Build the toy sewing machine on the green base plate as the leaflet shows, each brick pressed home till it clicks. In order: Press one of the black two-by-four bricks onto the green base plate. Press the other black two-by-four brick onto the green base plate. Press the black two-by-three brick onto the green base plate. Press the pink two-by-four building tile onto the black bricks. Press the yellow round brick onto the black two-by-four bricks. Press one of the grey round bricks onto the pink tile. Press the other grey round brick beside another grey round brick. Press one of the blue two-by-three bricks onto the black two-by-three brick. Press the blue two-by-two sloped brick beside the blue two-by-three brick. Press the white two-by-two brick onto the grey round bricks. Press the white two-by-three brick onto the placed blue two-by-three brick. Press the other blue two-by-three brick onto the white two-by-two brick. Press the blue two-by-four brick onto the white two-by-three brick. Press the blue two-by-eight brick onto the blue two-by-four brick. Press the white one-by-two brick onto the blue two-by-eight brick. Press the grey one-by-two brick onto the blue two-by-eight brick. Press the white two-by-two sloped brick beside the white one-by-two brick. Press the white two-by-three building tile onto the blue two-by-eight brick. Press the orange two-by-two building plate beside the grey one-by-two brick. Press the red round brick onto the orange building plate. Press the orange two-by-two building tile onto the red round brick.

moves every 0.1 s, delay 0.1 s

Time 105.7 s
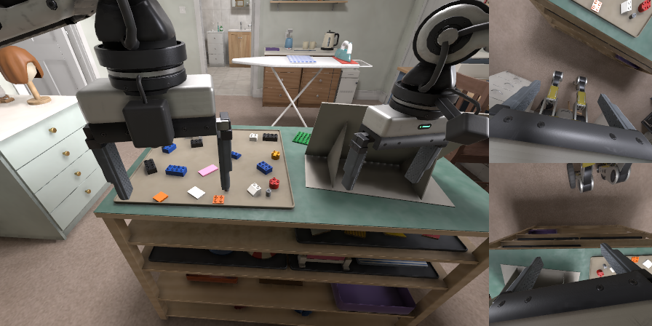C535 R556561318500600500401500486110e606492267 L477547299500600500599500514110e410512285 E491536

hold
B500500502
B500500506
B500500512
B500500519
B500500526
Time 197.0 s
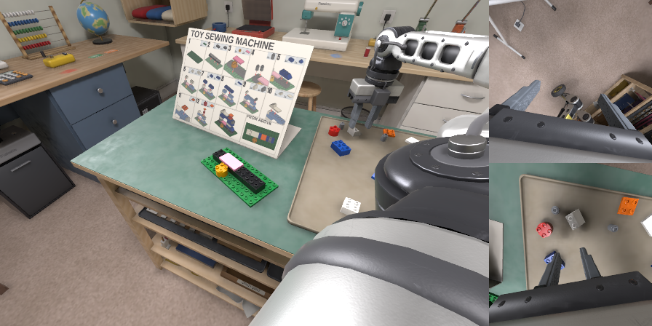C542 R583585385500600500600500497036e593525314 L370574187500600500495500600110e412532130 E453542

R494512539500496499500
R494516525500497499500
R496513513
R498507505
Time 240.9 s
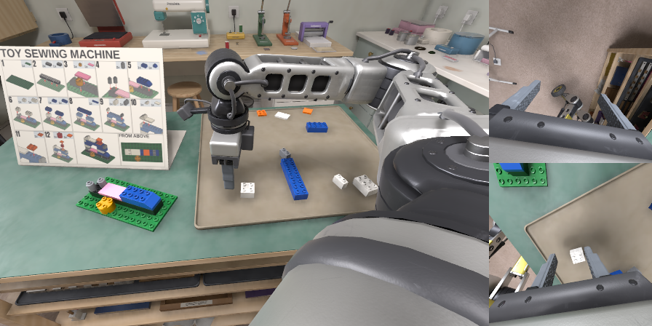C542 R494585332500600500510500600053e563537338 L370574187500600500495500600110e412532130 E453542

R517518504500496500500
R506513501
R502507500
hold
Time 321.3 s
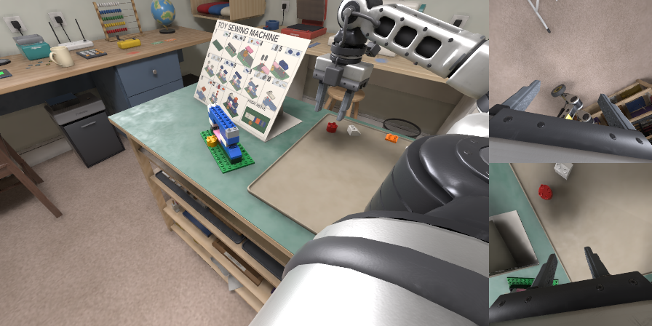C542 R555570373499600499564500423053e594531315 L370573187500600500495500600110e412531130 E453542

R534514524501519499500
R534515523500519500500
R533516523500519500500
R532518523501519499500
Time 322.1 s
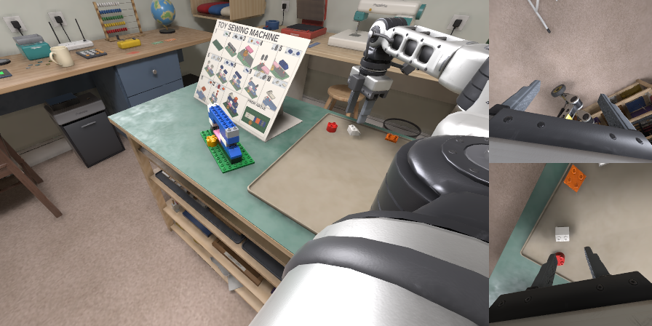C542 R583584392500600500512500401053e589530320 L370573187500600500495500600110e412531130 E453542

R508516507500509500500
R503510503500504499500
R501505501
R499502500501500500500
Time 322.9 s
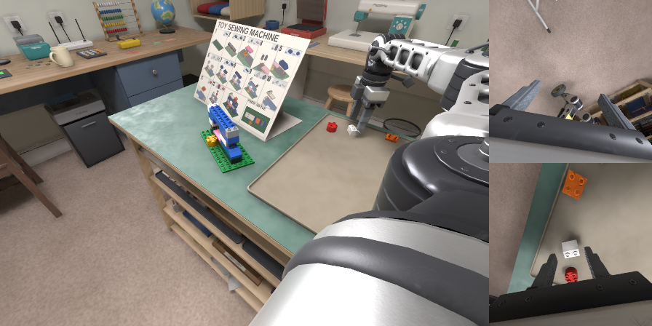C542 R588591396500600500496500400053e586531324 L370573187500600500495500600110e412531130 E453542

R500501499
R501506499
R501511499
R500514499
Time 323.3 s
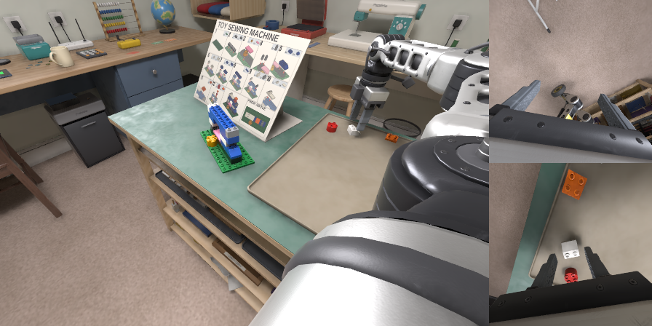C542 R588592396500600500496500400053e586531324 L370573187500600500495500600110e412531130 E453542

R500514500
R500509500
R500504500
hold
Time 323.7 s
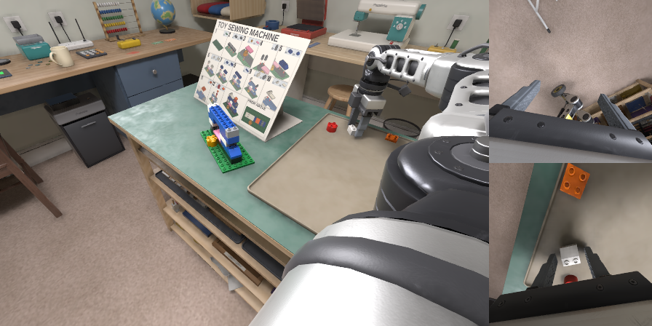C542 R588598395500600500496500400053e585532324 L370573187500600500495500600110e412531130 E453542

hold
R500500500500500500460
R500500500500500500460
R500500500500500500460
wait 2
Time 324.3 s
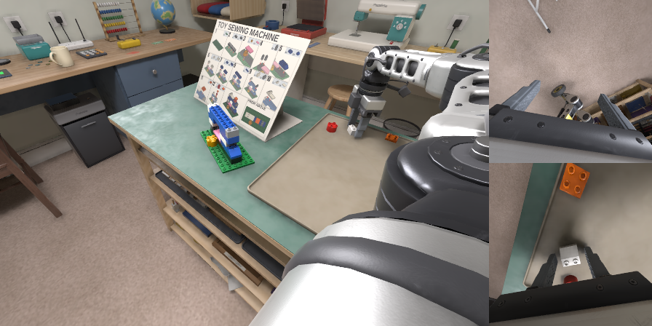C542 R588598395500600500496500400050e585532324 L370573187500600500495500600110e412531130 E453542

R500500500500500500465
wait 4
R499500501
hold
hold
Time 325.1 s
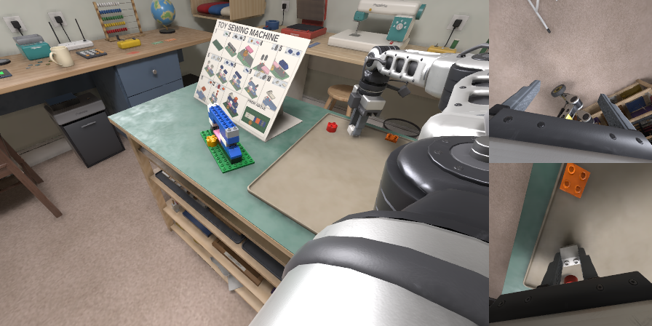C542 R588598395500600500496500400031e585532324 L370573187500600500495500600110e412531130 E453542

hold
R499487498
R497474495500499500500
R490466484500492500500
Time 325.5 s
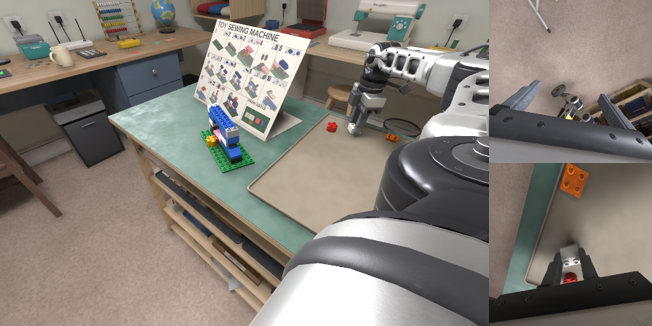C542 R587594395500600500497500400031e586531324 L370573187500600500495500600110e412531130 E453542

R482466472500485500500e524498475
R476472462500481500500e526501470
R472480457499480500500e522501470
R470486455499480500500e518500473
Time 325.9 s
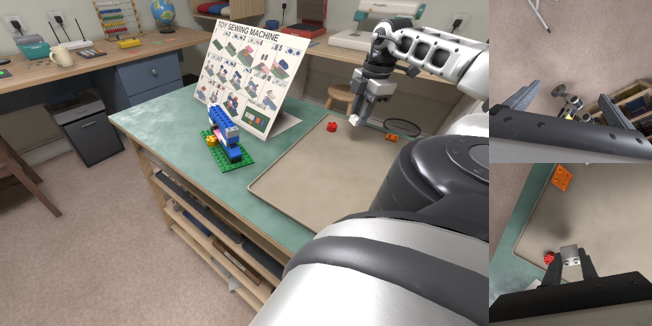C542 R579581383501600501519501402031e594530314 L370573187500600500495500600110e412531130 E453542

R468489455499480501500e515500474
R466489456499480501500e511501480
R464488458498480501500e507501486
R461488461499480500500e503501493
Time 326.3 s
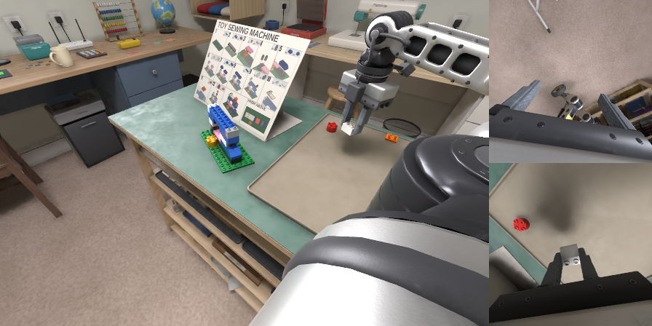C542 R565576364500600501546501411031e601531303 L370573187500600500495500600110e412531130 E453542

R458489464499480500500e500501501
R455489468499480500500e495502511
R451488473499480501500
R448489481499480501500
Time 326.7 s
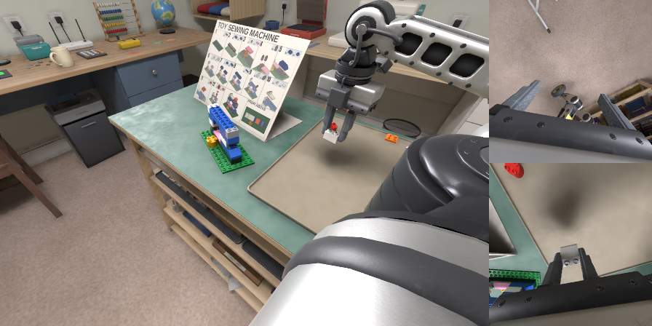C542 R547571350501600501570500428031e601531303 L370573187500600500495500600110e412531130 E453542

R446489489499480500500
R446491500499480500500
R446492509499480501500
R448493518499481501500
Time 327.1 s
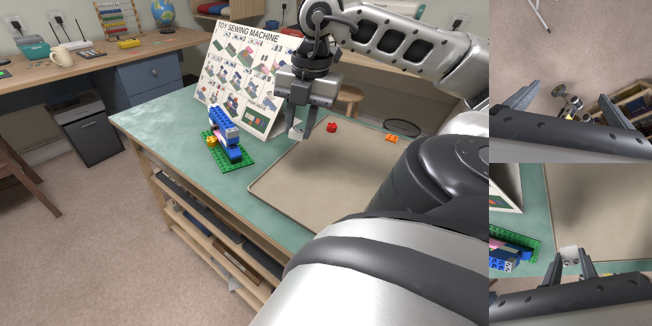C542 R525567347501600500588499452031e591530318 L370573187500600500495500600110e412531130 E453542

R451494525500481500500
R455496532501480500500
R458497536501480501500
R461498540501481501500e455496520
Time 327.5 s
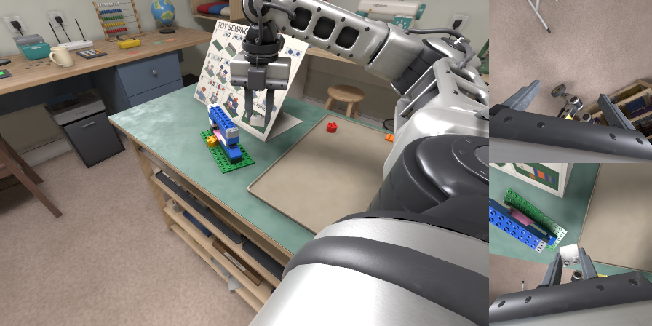C542 R505564359501600500598499479031e572530334 L370573187500600500495500600110e412531130 E453542

R463499542501481500500
R465499544501480500500
R467500545501480501500
R469502546501481501500
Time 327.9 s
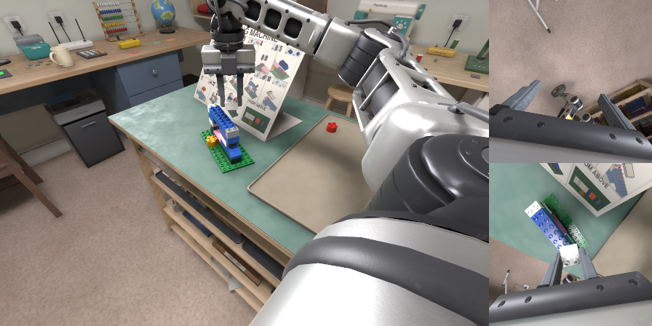C542 R489563376501600499600500508031e552529342 L370573187500600500495500600110e412531130 E453542

R472504544501481500500
R478509535501481500500
R485514525502482500500
R494515514502488500500
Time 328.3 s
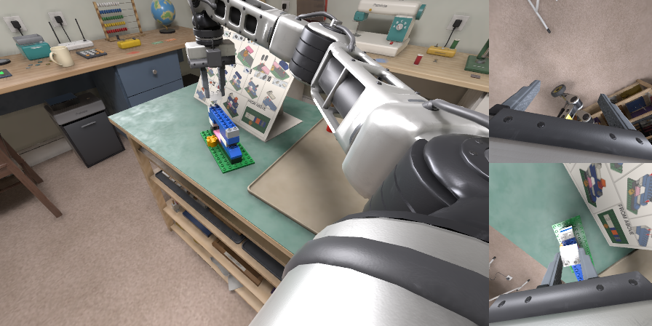C542 R478566392500600499594500535031e530527344 L370573187500600500495500600110e412531130 E453542

R499511506
R501506502
R501503501
hold
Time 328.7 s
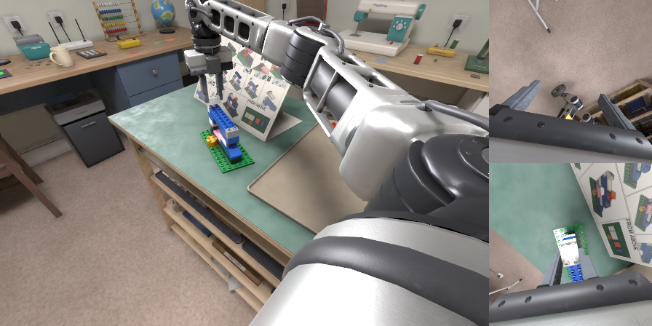C542 R477570395500600500591500542031e526528344 L370573187500600500495500600110e412531130 E453542

hold
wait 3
R500502500500499500500
R500504500
R500506500
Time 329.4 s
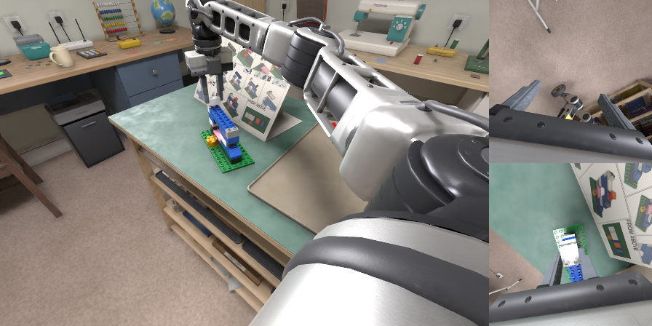C542 R477571395500600500591500543031e527528344 L370573187500600500495500600110e412531130 E453542

R500506500
R500506500
R500505500
R500506500
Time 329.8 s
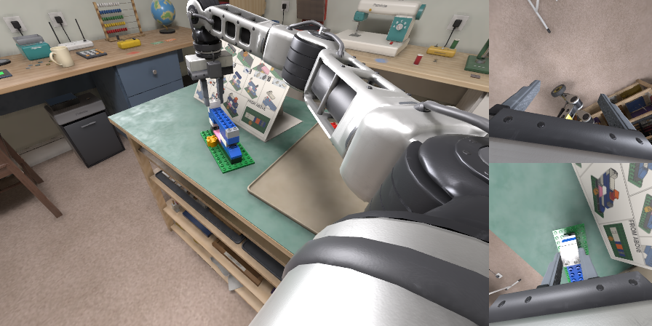C542 R477573395500600500591500543031e527529344 L370573187500600500495500600110e412531130 E453542

R500508500
R500510500
R500511500499500500500
hold
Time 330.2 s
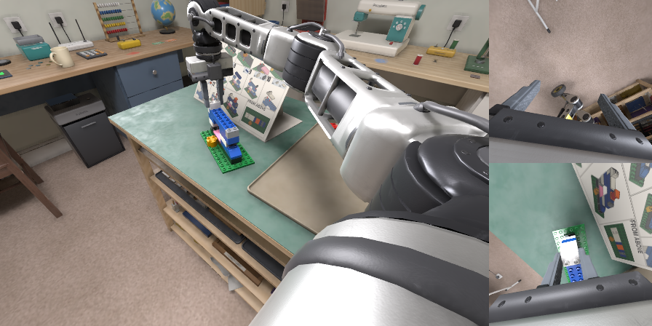C542 R477574395500600501591500542031e527530344 L370573187500600500495500600110e412531131 E453542

hold
R500505500
R500501500499500500515
R500501500499500500512
hold
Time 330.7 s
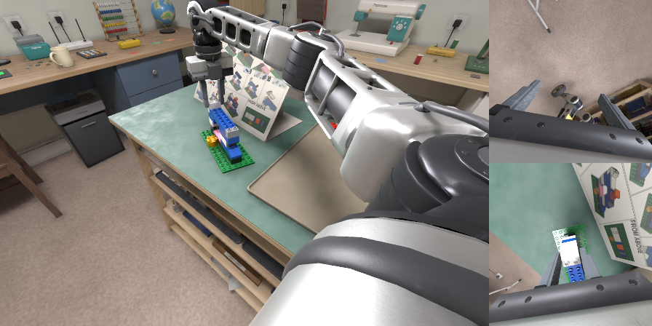C542 R477574395500600500591500542046e527530344 L370573187500600500495500600110e412531130 E453542

hold
R500497500
R501487499
R503475495
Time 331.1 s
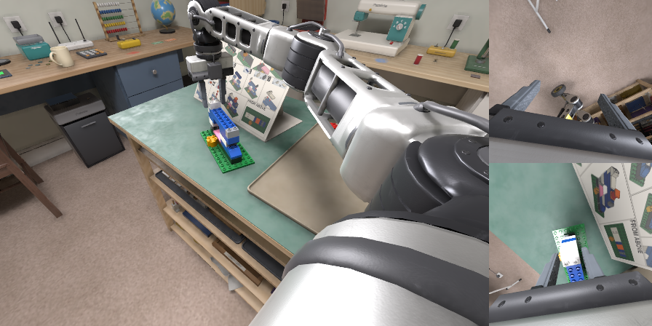C542 R477573395500600500591500542043e527530344 L370573187500600500495500600110e412531130 E453542

R510471481
R518475467
R524484457500501500500
R526493453500502500500
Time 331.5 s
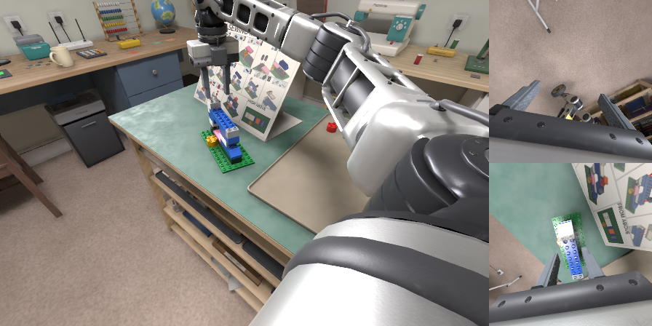C542 R482562385500600501591500542043e536527344 L370573187500600500495500600110e412531130 E453542

R529499453499502499500
R532501454499502499510
R536503457499502500500
R539504461499502500500
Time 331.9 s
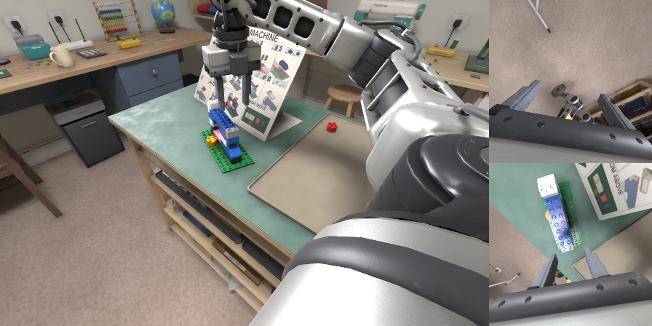C542 R494561365500600501592499540053e556529341 L370573187500600500495500600110e412531130 E453542

R543505466499502500500
R546506470498502499500
R550507475498502500500
R552508480499502500500
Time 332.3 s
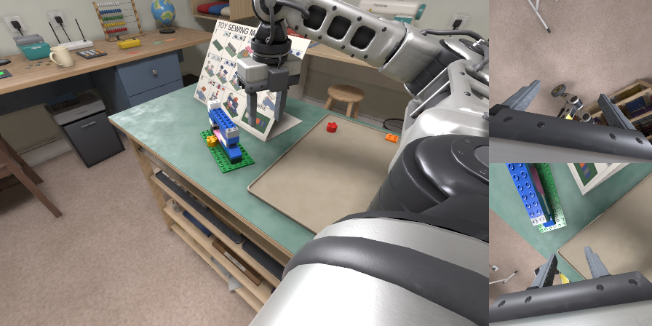C542 R513563351500600501593500537053e576530332 L370573187500600500495500600110e412531130 E453542

R553509486e543502459
R553509491499502499500e538504458
R554509496e532504457
R554510499500502500500e528500454
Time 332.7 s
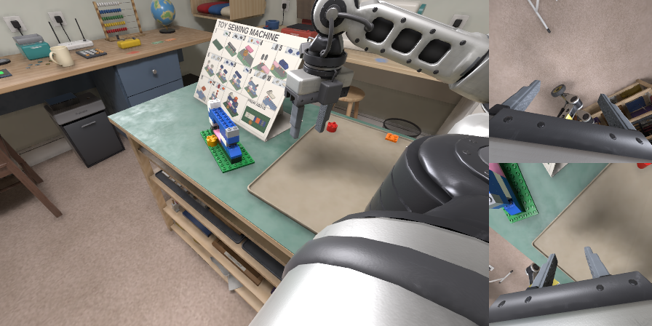C542 R535567346500600500594500535053e594531314 L370573187500600500495500600110e412531130 E453542

R554510502500502500500e523495455
R554510506500502500500
R553510509500502499500
R553510510500502499500
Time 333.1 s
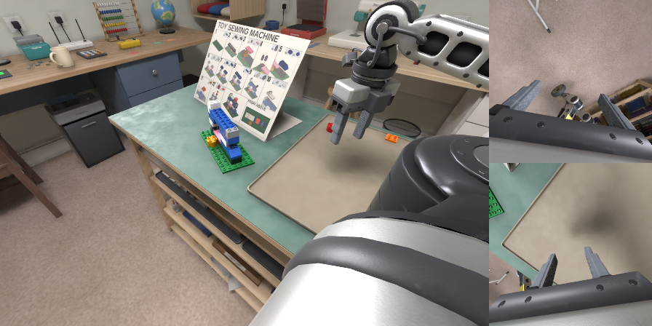C542 R558571347499600500595501532053e604530295 L370573187500600500495500600110e412531130 E453542

R552510513
R552511514500502500500e503502488
R551511516e502505493
R551510517500502500500
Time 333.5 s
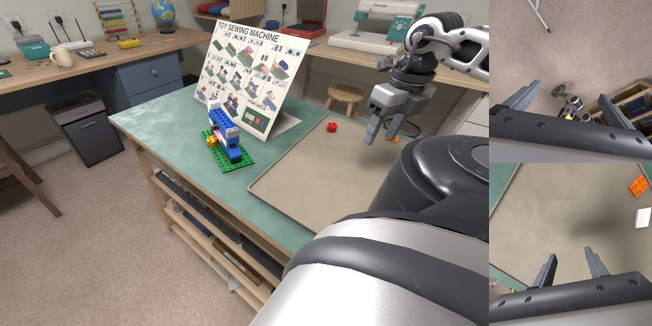C542 R581576353499600500596501529053e607529286 L370573187500600500495500600110e412531130 E453542

R550510519500502499500
R549511520501502499500
R549511522e496502516
R549512522501502499500e495505520
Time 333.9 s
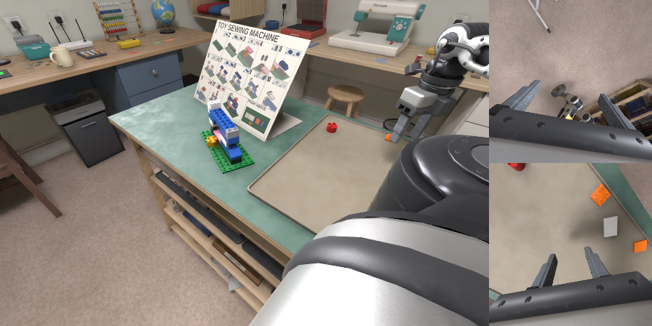C542 R602581360500600500596501527053e606529288 L370573187500600500495500600110e412531130 E453542

R546514522e492504525
R542516520500502500500e490503528
R530519515
R517518510501501499500
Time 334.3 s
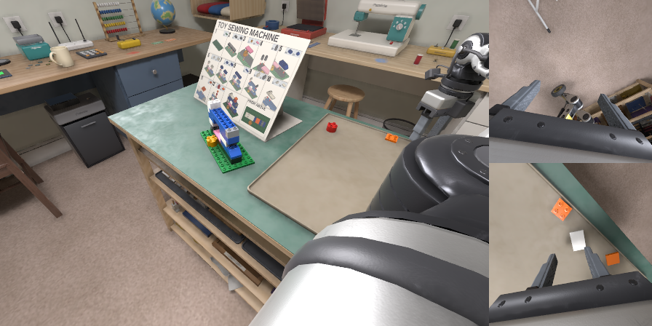C542 R622587368499600499597501524053e603531298 L370573187500600500495500600110e412531130 E453542

R507513505
R502506502
hold
hold
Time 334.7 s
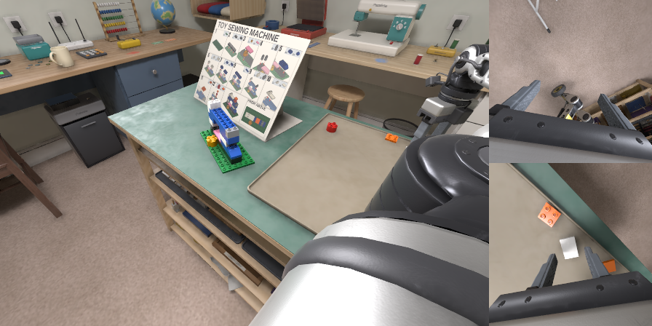C542 R625591370500600500597500524053e602532302 L370573187500600500495500600110e412531130 E453542

R499500501
hold
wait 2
R499507500
R499514500
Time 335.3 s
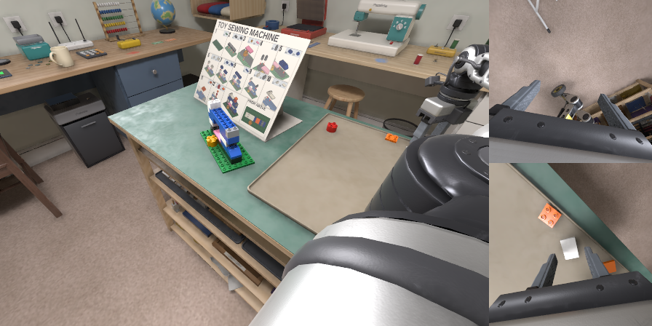C542 R625591370500600500597500524053e602532302 L370573187500600500495500600110e412531130 E453542

R499517500
R500516500
R500511500
R500505500
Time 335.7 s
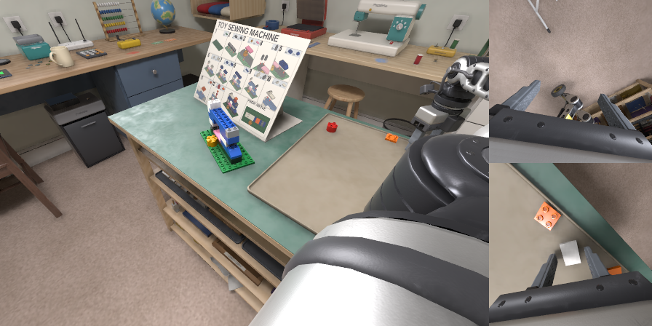C542 R624598370500600500597500524053e601534302 L370573187500600500495500600110e412531130 E453542

hold
hold
R500500500500501500460
R500500500500501500460
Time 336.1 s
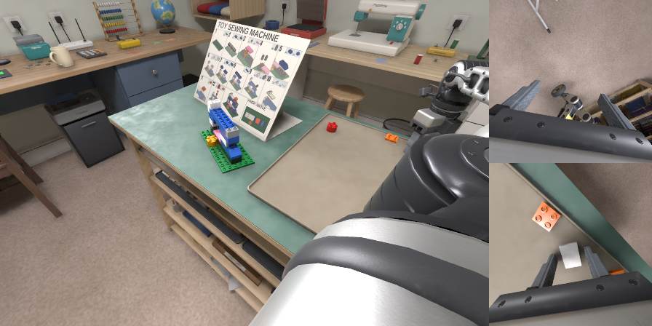C542 R624599370500600500597500524053e601534302 L370573187500600500495500600110e412531130 E453542

R500500500500500500460
R501500500500500500490
R501500500500500500490
R500500500500500500490
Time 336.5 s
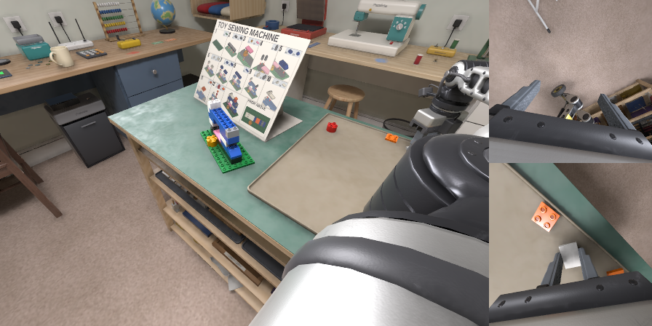C542 R624599370500600500597500523031e601534302 L370573187500600500495500600110e412531130 E453542

hold
hold
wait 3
R499487499
R495474498
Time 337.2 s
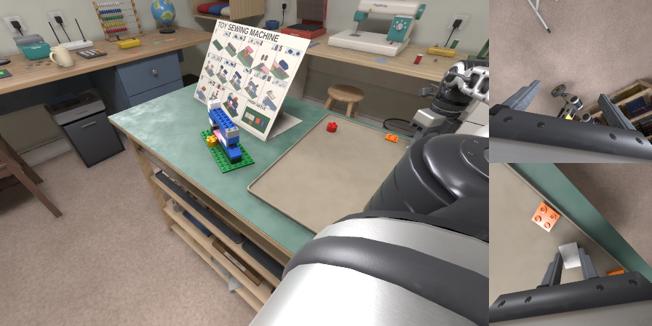C542 R624599370500600500597500523031e601534302 L370573187500600500495500600110e412531130 E453542

R484466493e507493486
R472465489499499500500e509495481
R462470485499498500500
R455478482
